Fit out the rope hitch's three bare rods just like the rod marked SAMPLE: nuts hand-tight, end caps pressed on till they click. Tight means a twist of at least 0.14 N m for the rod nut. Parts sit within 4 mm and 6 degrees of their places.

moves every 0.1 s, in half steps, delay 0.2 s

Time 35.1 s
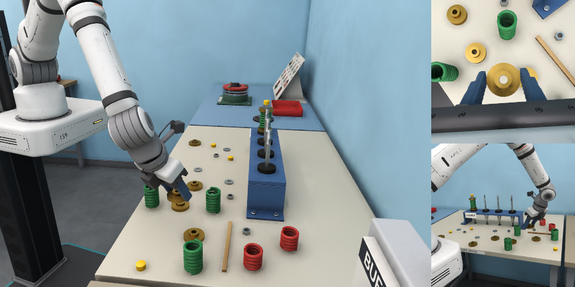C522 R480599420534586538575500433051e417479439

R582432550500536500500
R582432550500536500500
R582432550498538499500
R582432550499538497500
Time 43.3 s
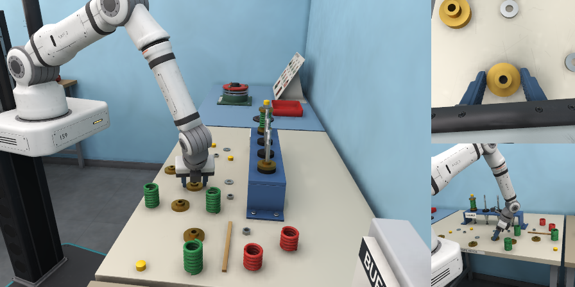C522 R484624471495586551599500511052e443494461

hold
R500488500
R503472499499502502500
R514448498495510502500
R529430496492520503500
R554420496487540503500
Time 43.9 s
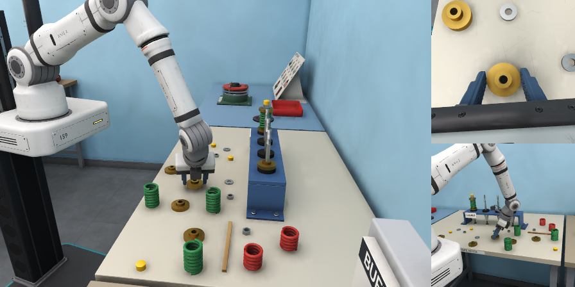C522 R484621471495586551600501510052e442492462

R577418494483558503500
R587416496483566503500
R586414498487568500500
R580412500493568496500
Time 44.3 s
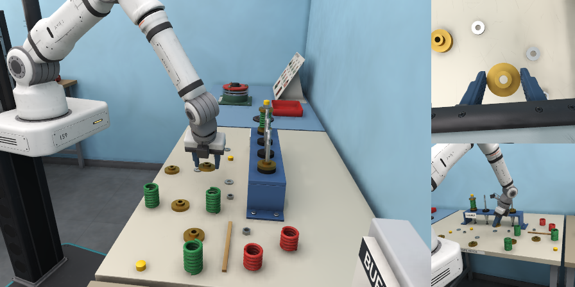C522 R496605470507591542598502478052e438481467

R577408503497568492500
R572404507502566492500
R569400510505566489500
R568400512508562488500
